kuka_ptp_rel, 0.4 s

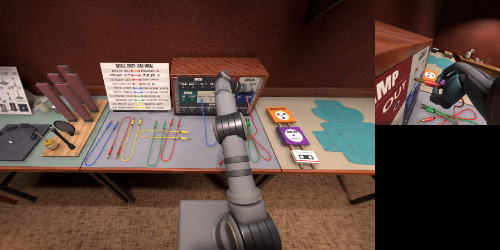R joints -12 56 -25 50 141 -64 -55, 674 -155 219, 45 -31 -84, -22 -95 23, 2, tips 12 28 90, 16 47 91, 5 38 52. Torso joints 561. Base. Head 0 49. Camera 19 159 711, 66 0 -75, 0 -100 0

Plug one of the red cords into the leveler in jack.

PTP_REL {A1 -3.48, A2 -6.36, A3 -2.91, A4 13.65, A5 -5.44, A6 13.86, A7 7.73}
GRIP(0.0)
